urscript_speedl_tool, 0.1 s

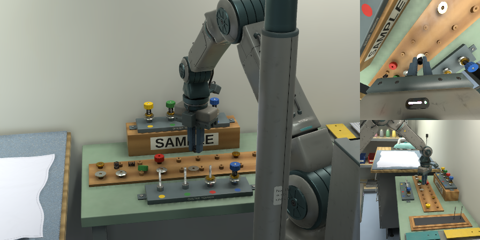R 32 720 1473, 0 100 0, 83 1 -56, 13. Base. Camera 791, -1 40 92, 100 2 0

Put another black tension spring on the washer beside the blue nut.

speedl(in_tool([-0.074, 0.083, -0.043, 0.01, 0.01, -0.70]), a=5)
rq_move(255)
set_base([0.000, 0.000, 0.00])
